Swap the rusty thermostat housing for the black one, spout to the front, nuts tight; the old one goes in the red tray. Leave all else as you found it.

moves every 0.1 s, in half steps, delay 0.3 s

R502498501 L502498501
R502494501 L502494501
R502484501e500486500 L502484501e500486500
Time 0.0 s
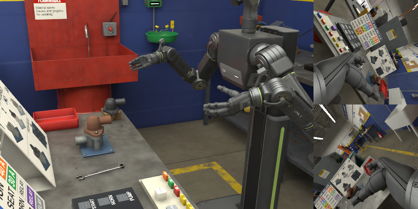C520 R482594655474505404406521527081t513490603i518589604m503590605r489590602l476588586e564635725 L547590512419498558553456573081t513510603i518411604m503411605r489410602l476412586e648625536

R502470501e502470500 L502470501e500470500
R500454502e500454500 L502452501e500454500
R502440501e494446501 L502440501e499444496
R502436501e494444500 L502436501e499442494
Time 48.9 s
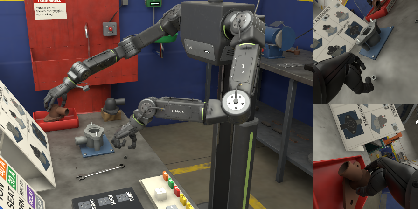C520 R388636614470594514430488430057t512508605i517577607m503576606r490574602l477574592e469580676 L472648535500600500600500491014t514479591i514442592m505464562r492466555l482467550e567597511

R599472535500474502500
R615494539499468502500i500501500l500501500
R622502542500466500500i500501500
R624506541500466500500i500499500
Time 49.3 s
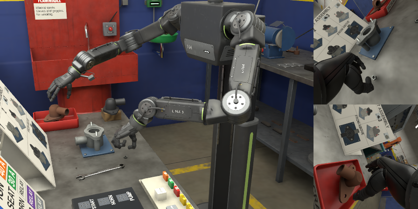C520 R396625617468594512436487425074t513497605i518586605m504581606r490581602l476581589e470574685 L472648534500600501600500491014t514479591i514442592m505464562r492466555l482467550e567597511

R624506541500466500500i500497500
R624506541500466500500i500498500
R624506541500466500500i500498499
R624506543500466500500i500500499
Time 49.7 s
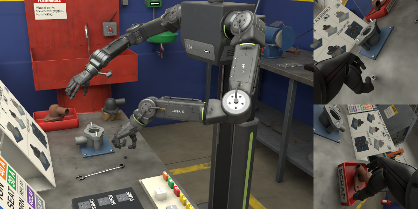C520 R415625623465593505451486414073t513497605i518584606m504581606r490581602l476582589e478566701 L472648535500600500600500491014t514479591i514442592m505464562r492466555l482467550e567597511

R620506542500466500500i500501499
R608506537500468498500i500503498
R592504529500474498500i500503498
R563504519501484498500i500504498
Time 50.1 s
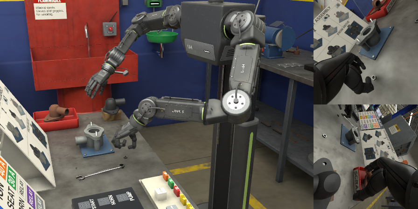C520 R435626630463593499468486406070t513497605i517578607m504581606r490581602l477582589e485554711 L472648535500600500600500491014t514479591i514442592m505464562r492466555l482467550e567597511

R536502512i500504498
Ri500504498
R507500502500498500500i500503498
Ri500503498
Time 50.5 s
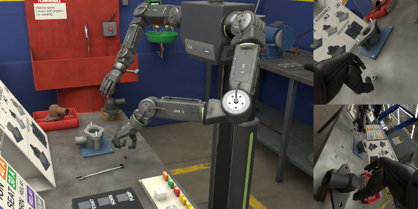C520 R448627634463593494481486403070t513497605i517578607m504581606r490581602l477582589e487543714 L472648535500600500600500491014t514479591i514442592m505464562r492466555l482467550e567597511

Ri501503498
Ri501504498
Ri500504498
Ri500504498
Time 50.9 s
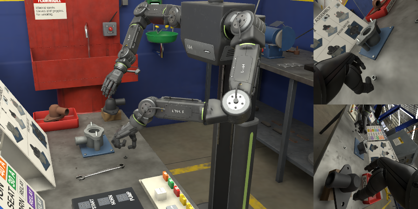C520 R449627635464593493482486403070t513497605i517577607m504581606r490581602l477582589e488542714 L472648535500600500600500491014t514479591i514442592m505464562r492466555l482467550e567597511

Ri500504498
R502500501i500504498
Ri500504498
Ri500503498
Ri500503498
Ri501503498
Ri501504498
Ri500504498
R502504501t500502500i500505498m500498500r500498500l500498501
R502512501i500505498
R504524501t500502500i500505498
R504534499i500504498
R504540499i500504498
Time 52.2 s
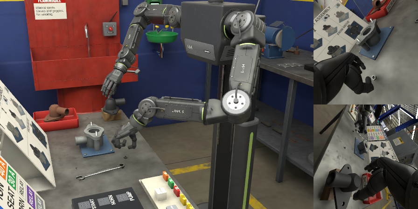C520 R448628635464593493482486403069t513498605i517578607m504580606r490581602l476581589e488542714 L472648535500600500600500491014t514479591i514442592m505464562r492466555l482467550e567597511

R502542500t500501500i500507498
R502540501500502500500t500511501i500503500m500498500
R504536501t499500500i500505499m500500499
R504526501t500498500i500501499
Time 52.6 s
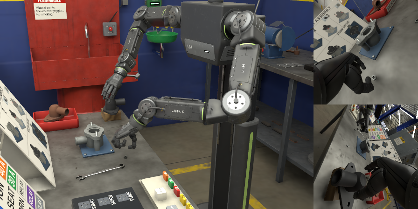C520 R448633635464593493482486403067t513499605i517579607m504580606r490580602l476580590e487546714 L472648535500600500600500491014t514479591i514442592m505464562r492466555l482467550e567597511

Ri500499499
hold
Ri500497499
Rt500512500i500495501m500496500
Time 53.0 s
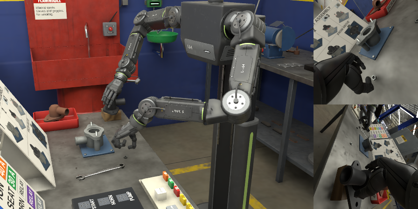C520 R449639635464593494481486403067t513501605i517583606m504579605r490580602l476580590e487552713 L472648535500600500600500491014t514479591i514442592m505464562r492466555l482467550e567597511

Rt500499499i500498500m500500501
Rt500499499i500497500m500497500r500497500l500498501
Rt500501499m500495500r500495500l500496502
Rt500505500i500496500m500495500r500495500l500496502
Rt500506500i500496500m500495500r500495500l500496501
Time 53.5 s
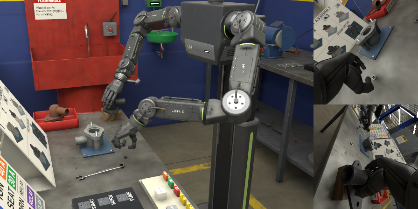C520 R449640635464593494481486403059t513506605i517578606m504578605r490580602l476580590e487553713 L472648535500600500600500491014t514479591i514442592m505464562r492466555l482467550e567597511

Rt500506500i501496500m500495500r500495500l500495501
Rt500505500i501496500m500495500r500495500l500496500
Rt499500500i500495500m500495500r500495500l500499499
Rt500499500i500495500m499500500r500495500l500501499
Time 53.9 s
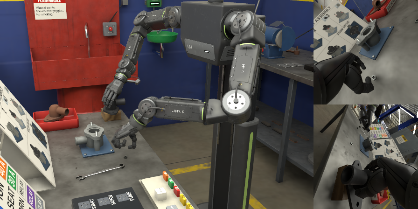C520 R449640635464593494481486403054t513507604i517574605m504573605r490574602l477575592e487553713 L472648535500600500600500491014t514479591i514442592m505464562r492466555l482467550e567597511

Ri500495500r500495500l500502498
Rt500502500i500499500m500499500r500496500l499501498
Rt501517498i500494499m500495499l499497498
Rt502531494i499486498m500491499
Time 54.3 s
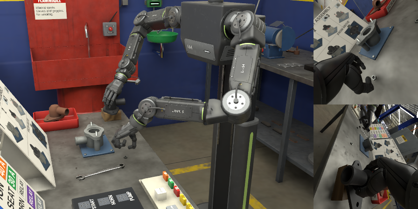C520 R449640635464593494481486403049t513508604i518569605m504570605r490568602l478568593e487553713 L472648535500600500600500491014t514479591i514442592m505464562r492466555l482467550e567597511

Rt503538489i499481496m500489498
R502494500i499481496r500494499
R502488500t503537489i499478496m501486497l500498500
R504474499
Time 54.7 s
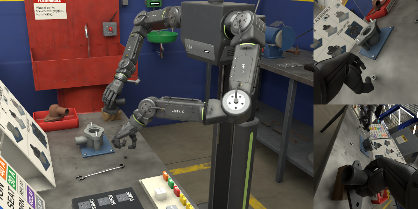C520 R449640635464593494481486403046t513510604i518568605m503570605r490565602l477566591e487553713 L472648535500600500600500491014t514479591i514442592m505464562r492466555l482467550e567597511

R504462499t502537488r501495499
R504444499r501495499
R504428499
R502404501
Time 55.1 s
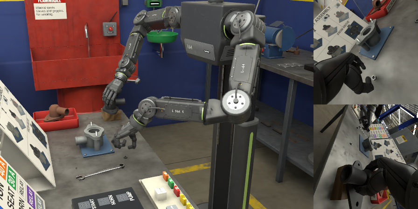C520 R448638635464593494481486403045t514511605i518568605m503569605r489563602l477564591e487551713 L472648535500600500600500491014t514479591i514442592m505464562r492466555l482467550e567597511

R503390495
R500396469
R498416436e490494492
R493450405
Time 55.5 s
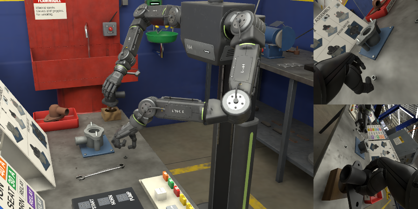C520 R448627635464593494481486403045t514511605i518568606m503569605r489563602l477564591e487542714 L472648535500600500600500491014t514479591i514442592m505464562r492466555l482467550e567597511

R490478387
R493496380t500537487e492716452
R495502373
R496502367
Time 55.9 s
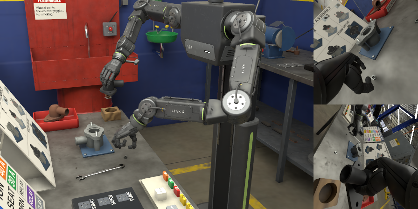C520 R447613626463593494481486403045t514511605i518568606m503569605r489562602l477564591e486538714 L472648535500600500600500491014t514479591i514442592m505464562r492466555l482467550e567598511

R495502363498498500500
R494502361
R493502364500498500500
R493502366
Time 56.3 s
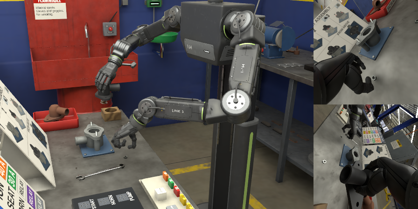C520 R445613607464593494481487403045t513511604i518568606m503569605r489563602l477564591e484572703 L472648535500600500600500491014t514479591i514442592m505464562r492466555l482467550e567597511

R492502368
R492502368499498502500
R493504372
R495512398
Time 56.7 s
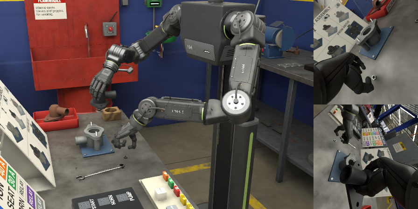C520 R443614584465594494482487403045t513511604i518568606m503569605r489563602l477564591e479589681 L472648534500600500600500491014t514479591i514442592m505464562r492466555l482467550e567597511

R499520432
R500518467
hold
hold
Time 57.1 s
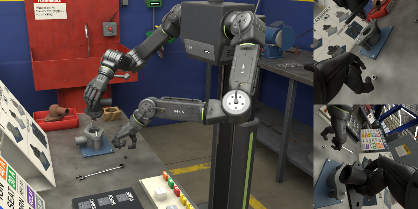C520 R441616563465594494483487402045t513511604i518568606m503569605r489563602l477564591e476594660 L472648534500600500600500491014t514479591i514442592m505464562r492466555l482467550e567597511

R502498500
hold
hold
R502504500500498498500t500537488
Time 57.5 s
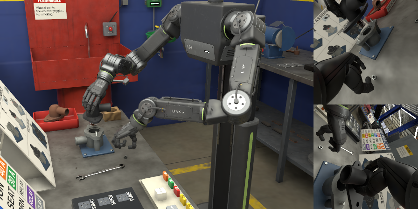C520 R441618559464593493483486402045t513511604i518567606m503569605r489563602l477564591e476595656 L472648534500600500600500491014t514479591i514442592m505464562r492466555l482467550e567597511

R502514501499498494500
R500530502500496492500
R500540502
R502540500499498496500
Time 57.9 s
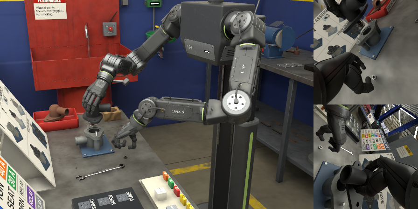C520 R441618559465593493483486402045t513511604i518567606m503569605r489563602l477564591e476595656 L472648534500600500600500491014t514479591i514442592m505464562r492466555l482467550e567597511

R502534500500498498500
R502522500
R502514501
R502508501
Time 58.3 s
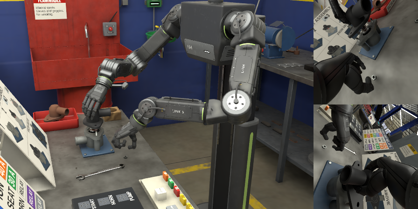C520 R441624559468595492484487402045t512511604i518567606m503569605r489563602l477564591e477596656 L472648534500600500600500491014t514479591i514442592m505464562r492466555l482467550e567597511

R504506501
R504506501
R503508503
R501510504
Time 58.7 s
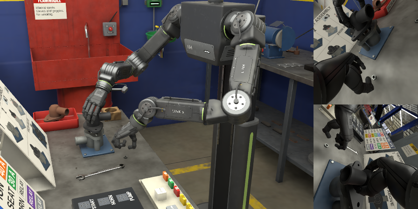C520 R441628558469595492485487402045t512511604i518567606m503569605r489563602l477564591e478596656 L472648534500600500600500491014t514479591i514442592m505464562r492466555l482467550e567597511

R499508502
R499512502
R499516502
R499520502
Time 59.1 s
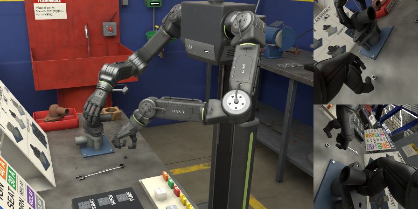C520 R441629559469595492485487402045t511511604i518568606m503569605r489563602l477564591e478597656 L472648534500600500600500491014t514479591i514442592m505464562r492466555l482467550e567597511

R497524503
R497522503t505537489i499478495r501495500
hold
hold
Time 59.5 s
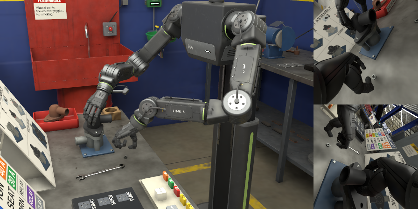C520 R442630558468595493485487402045t510511604i518568606m504570605r489563602l477564591e478597656 L472648534500600500600500491014t514479591i514442592m505464562r492466555l482467550e567597511

R497506503
R497494503
R497484505
R497474505
